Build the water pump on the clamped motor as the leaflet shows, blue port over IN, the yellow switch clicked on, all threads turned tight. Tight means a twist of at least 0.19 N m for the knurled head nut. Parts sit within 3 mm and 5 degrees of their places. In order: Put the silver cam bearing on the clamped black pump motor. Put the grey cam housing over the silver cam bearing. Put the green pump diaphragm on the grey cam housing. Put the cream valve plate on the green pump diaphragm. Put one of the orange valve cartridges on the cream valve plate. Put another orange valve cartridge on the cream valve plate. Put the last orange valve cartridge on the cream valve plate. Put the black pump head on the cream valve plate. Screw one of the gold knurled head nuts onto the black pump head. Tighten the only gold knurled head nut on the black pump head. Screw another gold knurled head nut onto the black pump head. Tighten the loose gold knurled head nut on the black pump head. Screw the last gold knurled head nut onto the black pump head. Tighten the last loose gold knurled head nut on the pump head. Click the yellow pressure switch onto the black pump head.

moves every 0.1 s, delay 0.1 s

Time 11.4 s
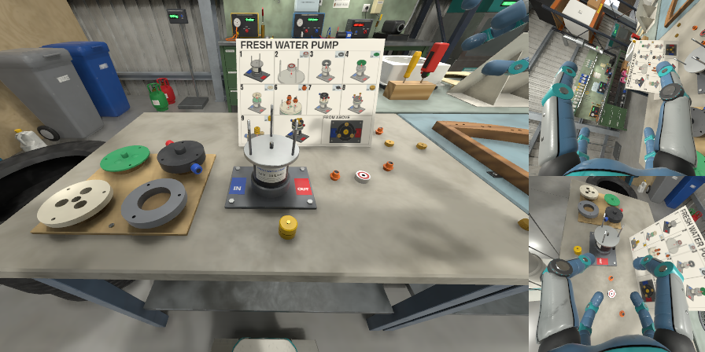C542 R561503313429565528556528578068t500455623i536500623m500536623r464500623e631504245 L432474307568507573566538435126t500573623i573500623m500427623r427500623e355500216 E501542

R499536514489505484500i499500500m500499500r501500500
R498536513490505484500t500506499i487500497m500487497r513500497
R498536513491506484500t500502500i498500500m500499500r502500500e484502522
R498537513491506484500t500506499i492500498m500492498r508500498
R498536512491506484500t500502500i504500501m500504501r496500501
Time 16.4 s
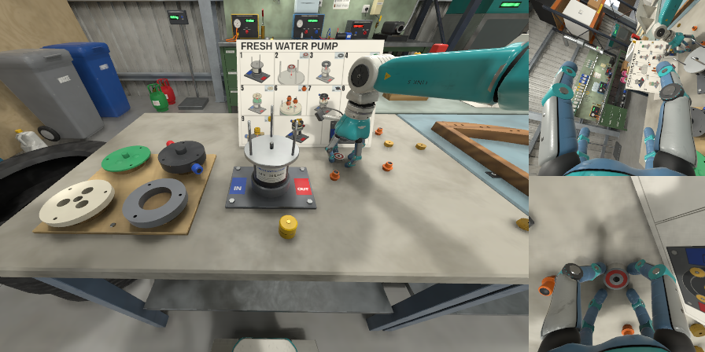C542 R553573353499600501597501526038t500474623i524500623m500525623r475500623e578503287 L432474306568507573566538435126t500573623i573500623m500427623r427500623e356500216 E501542

Rt500517492i478500489m500477489r522500489
Rt500526485i467500477m500467478r533500478
Rt500527485i465500476m500468477r534500477
hold
Rt500525486i467500477
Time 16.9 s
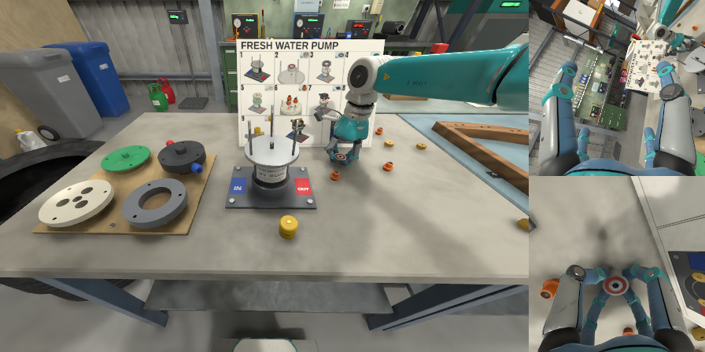C542 R552574353498600501597502526025t500479621i519500621m500517620r480500620e578503287 L432474307568507573566538435126t500573623i573500623m500427623r427500623e356500216 E501542

hold
hold
R506505497
R505496497
R502480497499502498500e511499497
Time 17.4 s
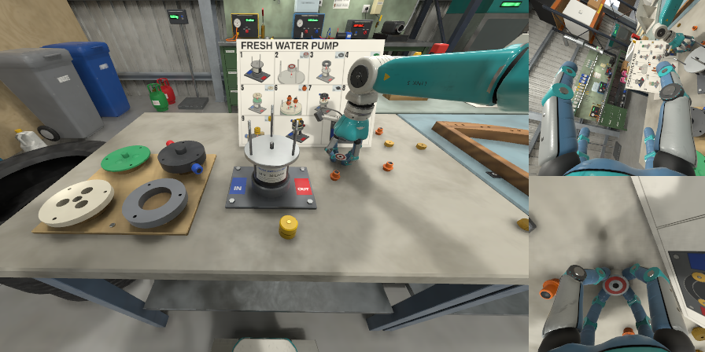C542 R552574352498600501597501525025t500479621i519500621m500517620r481500621e579503286 L432474307568507573566538435126t500573623i573500623m500427623r427500623e356500216 E501542

R496462497500504499500e513496499
R487454491500510500500
R479454487500517500500
R475455485500519499500
R475455484500520499500
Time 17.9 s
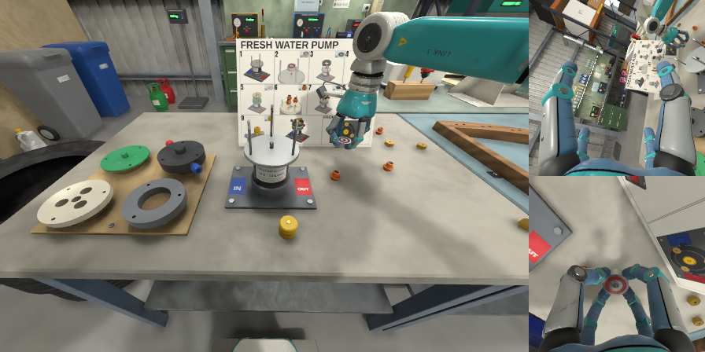C542 R548556348500600500599500510025t500479621i519500621m500517620r481500621e585502285 L432473307568507573566538435126t500573623i573500623m500427623r427500623e355500216 E501542

R474456483500520500500
R473457483500520501500e498482509
R470459483500520500500e499472512
R468462482500520500500e495469513
R464467480500520500500e490470512
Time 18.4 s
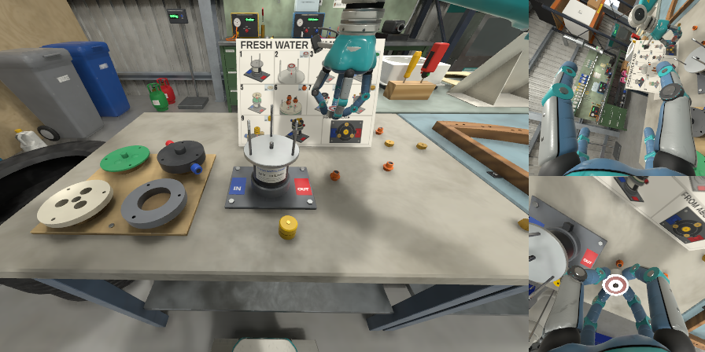C542 R531531338500600501595500469025t500479621i519500621m500517620r481500621e584490291 L432474307568507573566538435126t500573623i573500623m500427623r427500623e355500216 E501542

R460472479500520500500e484469512
R456483479500520501500e478471511
R454492480500520501500e474481507
R459500483500518500500e471496503
R467506486500514500500e473504501
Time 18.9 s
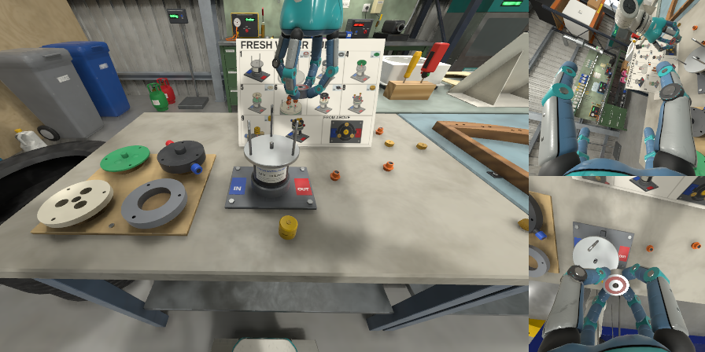C542 R508521327500600500577500437025t500479621i519500621m500517620r481500621e571478295 L432474307568507573566538435126t500573623i573500623m500427623r427500623e355500216 E501542

R480509491500508501500
R492510496500504501500
R498506499
hold
R500499499
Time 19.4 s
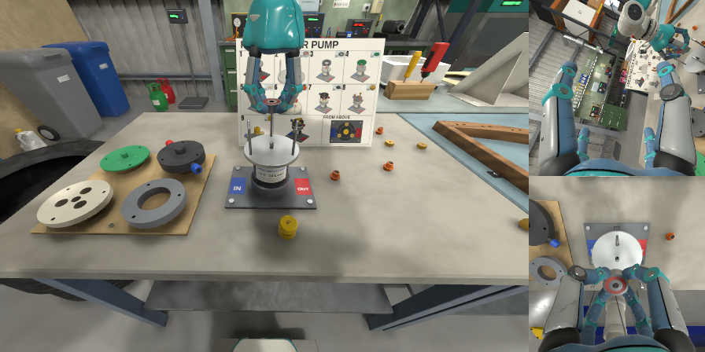C542 R501526324500600500570500428025t500479621i519500621m500517620r481500621e567481295 L432473307568507573566538435126t500573623i573500623m500427623r427500623e355500216 E501542

hold
hold
hold
hold
R502503500
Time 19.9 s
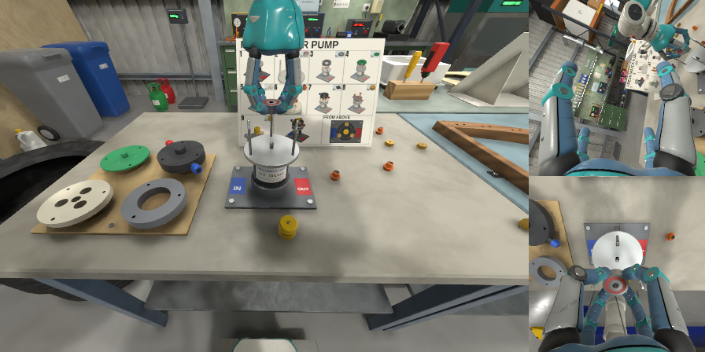C542 R501526324500600500570500428025t500479621i519500621m500517620r481500621e567481295 L432473307568507573566538435126t500573623i573500623m500427623r427500623e355500216 E501542

R503509501
R502518501
R501524500
R500525499
R500523499
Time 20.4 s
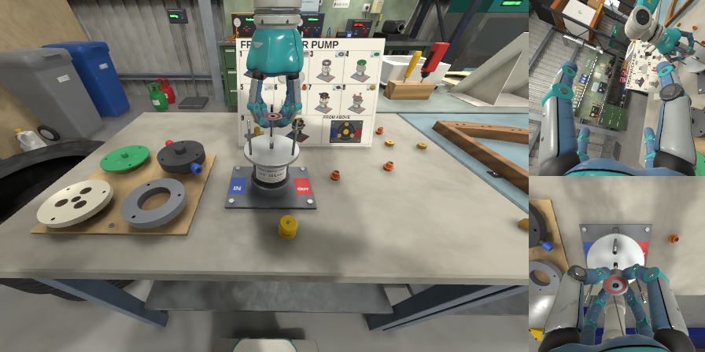C542 R502535324500600500570500428025t500479621i519500621m500517620r481500621e568486294 L432474307568507573566538435126t500573623i573500623m500427623r427500623e355500216 E501542

R500517499
R500511499
R500508499
R501507499
R501506500
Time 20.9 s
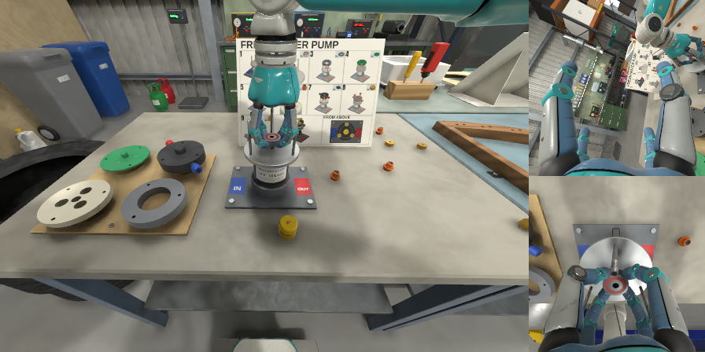C542 R502544324500600500570500428025t500479621i519500621m500517620r480500621e567489293 L432474307568507573566538435126t500573623i573500623m500427623r427500623e355500216 E501542

R501505500
R501503500
hold
hold
R501500500t500520489i474500484m500475485r527500484 L501504500497500501500t500499501i498500501m500502501r502500501
